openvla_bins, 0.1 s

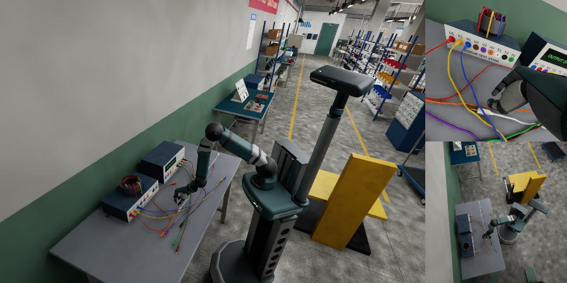R -226 397 1375, -27 94 22, -80 -35 49, 1, tips 16 35 123, 16 59 123, 6 44 73. Base. Camera 1108, 8 -86 -51

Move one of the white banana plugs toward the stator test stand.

135 130 134 128 131 130 0 128 127 128 128 128 128 128 128 128 128 128 128
